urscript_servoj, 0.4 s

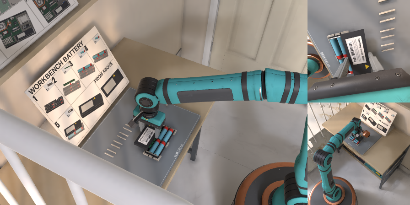R joints -13 6 102 0 72 106, 691 142 873, 0 0 -100, 100 -5 0, 55. Camera 351 826 1940, 28 -59 -76, -91 -42 0
servoj([-0.2228, 0.1060, 1.7792, -0.0037, 1.2536, 1.8489])
rq_move(127)

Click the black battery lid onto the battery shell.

servoj([-0.2352, 0.0611, 1.8338, -0.0038, 1.2437, 1.8614])
rq_move(150)
